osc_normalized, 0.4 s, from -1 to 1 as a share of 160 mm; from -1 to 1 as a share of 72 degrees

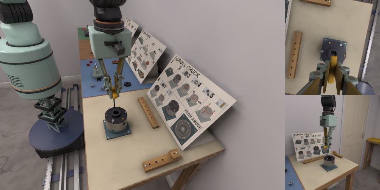R -225 -713 1065, 0 -2 -100, -63 78 -1, 14. Base. Camera -640 -920 1419, 77 15 -62, 27 -96 9

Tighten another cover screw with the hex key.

[-0.009, 0.112, -0.017, 0.007, 0.001, 0.233, 0.88, 0.000, 0.000, 0.000]
